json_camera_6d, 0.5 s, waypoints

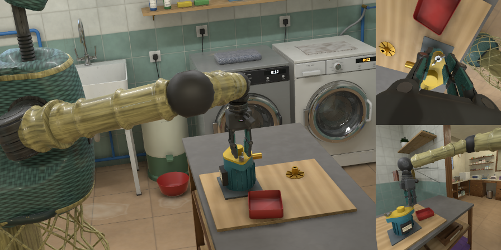R 180 85 1820, 9 93 36, -98 15 -13, 32. Camera 934, -9 -93 -36
{"arm": {"position": [0.180, 0.085, 1.820], "rotation": [0.170, 0.345, -0.923, -0.981, 0.147, -0.126], "gripper": 0.032}}

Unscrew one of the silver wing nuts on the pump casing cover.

{"arm": {"position": [0.181, 0.093, 1.823], "rotation": [-0.007, 0.365, -0.931, -0.996, 0.083, 0.040], "gripper": 0.032}}
